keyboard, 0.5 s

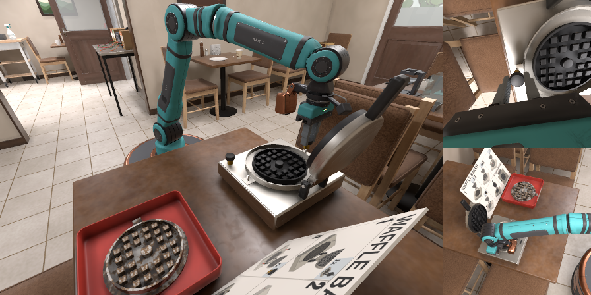R 268 330 553, 0 100 0, -81 0 -59, 28. Camera 1200, -1 54 84, 100 2 0

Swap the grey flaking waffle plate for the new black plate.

> d1 f11 x9
